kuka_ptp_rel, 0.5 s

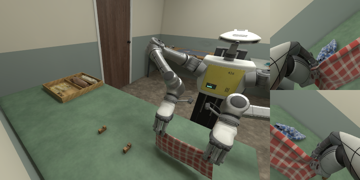R joints 105 59 -104 93 -117 47 -107, 739 -184 951, 21 -1 -98, 98 1 21, 0, tips 18 48 132, 25 62 135, 6 64 135, -11 58 131. L joints 84 40 -78 102 41 -75 85, 746 17 952, 21 -1 -98, -98 7 -21, 0, tips 19 -51 130, 25 -64 135, 6 -60 133, -12 -58 131. Torso joints 607. Base. Camera 1156 -73 1410, -73 -48 -50, -56 82 3

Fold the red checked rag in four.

R: PTP_REL {A1 -0.01, A2 -0.24, A3 0.04, A4 -0.23, A5 0.05, A6 0.03, A7 -0.01}
L: PTP_REL {A1 -0.03, A2 -0.07, A3 0.02, A4 -0.26, A5 -0.01, A6 0.14, A7 -0.14}
